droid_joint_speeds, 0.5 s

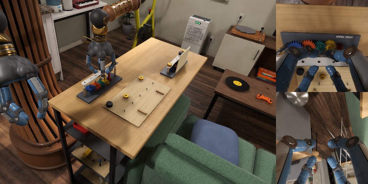R joints 80 76 -73 135 58 -99 34, 612 -436 248, 54 -19 -82, 84 23 49, 49, tips 0 -35 179, 34 0 179, 0 34 179, -34 0 179. L joints 33 91 -95 125 86 -86 45, 516 38 113, 3 1 -100, -68 73 -1, 34, tips 0 26 179, 26 1 178, -2 -28 178, -29 -2 179. Torso joints 328. Camera 1039 -658 703, -30 71 -64, 88 47 11

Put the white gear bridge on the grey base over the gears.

[0.00, 0.00, 0.00, 0.00, 0.00, 0.00, 0.00, 0.75, 0.000, 0.000, 0.000, 0.000, 0.000, 0.000, 0.000, 0.000, 0.000, 0.000, 0.000, 0.000, -0.02, -0.01, -0.02, -0.02, 0.01, -0.01, -0.01, 0.90, -0.002, 0.000, 0.000, 0.002, -0.002, 0.000, 0.000, 0.000, 0.000, 0.000, 0.000, 0.000, 0.000]
